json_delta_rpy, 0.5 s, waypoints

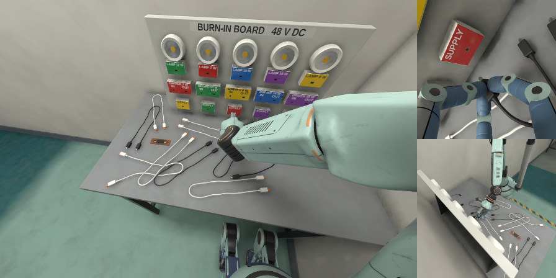R 502 195 868, 82 3 -58, -58 -2 -82, 6, tips 0 -9 141, 13 3 143, -12 3 143. Base. Head 10 54. Camera 74 223 1323, 58 10 -80, 17 -99 0

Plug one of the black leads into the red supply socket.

{"arm": {"position": {"x": 31.7, "y": -3.8, "z": -3.2}, "rotation": {"roll": -1.9, "pitch": 3.9, "yaw": -1.0}, "grip": 0.00, "thumb": {"thumb_x": 0.0, "thumb_y": 2.6, "thumb_z": -1.9}, "index": {"index_x": -18.0, "index_y": -2.0, "index_z": -10.0}, "middle": {"middle_x": 16.9, "middle_y": -2.3, "middle_z": -9.0}}}
